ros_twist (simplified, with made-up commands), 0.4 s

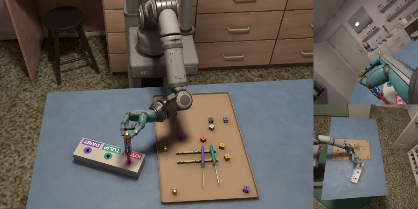R 652 -115 1015, 91 -40 -4, -40 -92 0, 4, tips 12 28 104, 13 52 105, 5 38 53. Base. Camera 1356 -87 1852, -70 6 -71, 8 100 0

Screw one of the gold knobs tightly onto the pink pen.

twist: {linear: {x: 0.000, y: -0.006, z: 0.000}, angular: {x: 0.00, y: 0.01, z: 1.50}}
gripper: {position: 0.007}
thumb: {thumb_x: -0.001, thumb_y: -0.007, thumb_z: 0.001}
index: {index_x: -0.001, index_y: 0.007, index_z: 0.001}
middle: {middle_x: 0.000, middle_y: 0.000, middle_z: 0.000}
cmd_vel: {linear: {x: 0.000, y: 0.000}, angular: {z: 0.000}}
